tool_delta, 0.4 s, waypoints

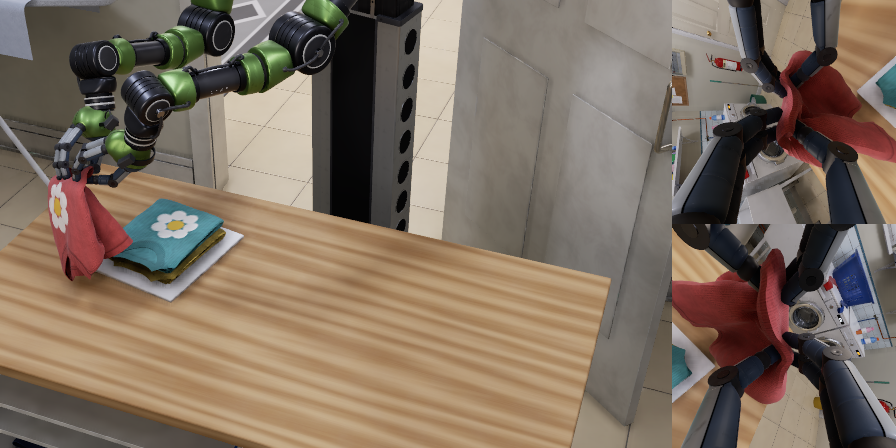R -515 1058 1642, -39 51 -77, -62 -76 -19, 0, tips 0 -9 144, 12 6 147, -12 6 148. L -470 1031 1597, -82 56 11, 57 82 9, 1, tips 0 10 146, 12 -9 148, -12 -8 147. Base. Camera 1293, 1 58 81, 100 -1 0

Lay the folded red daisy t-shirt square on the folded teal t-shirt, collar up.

R500485506497492494500t500531480i500474485m500471483 L494516504508506500499t500466477i500529484m500529484 B500500500
